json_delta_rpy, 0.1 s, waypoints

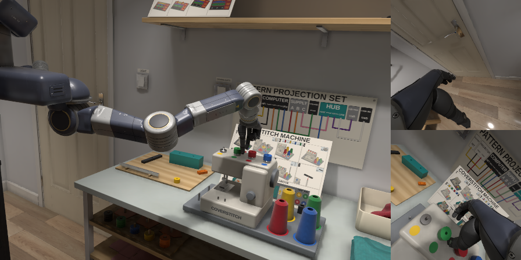R 417 -699 250, 0 0 -100, 100 1 0, 48, tips 10 11 125, 24 74 125, 6 75 126, -10 40 66, -21 39 60. L 488 269 252, 0 0 -100, -86 -50 0, 96, tips 15 12 123, 21 -106 124, 4 -106 125, -13 -107 122, -28 -104 102. Base. Camera -633 -875 579, 91 32 -25, 35 -94 6

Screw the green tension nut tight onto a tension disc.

{"right": {"position": {"x": -3.7, "y": -1.0, "z": -0.3}, "rotation": {"roll": 0.0, "pitch": 0.0, "yaw": -0.2}, "grip": 0.47, "thumb": {"thumb_x": 5.3, "thumb_y": 4.2, "thumb_z": 0.0}, "ring": {"ring_x": -0.1, "ring_y": 0.0, "ring_z": -1.0}, "little": {"little_x": -0.2, "little_y": 0.4, "little_z": -0.4}}, "left": {"position": {"x": 0.4, "y": -0.3, "z": -0.2}, "rotation": {"roll": 0.2, "pitch": 0.0, "yaw": 0.0}}, "base": {"forward": 0.2, "left": 0.0, "turn_left": 0.0}}
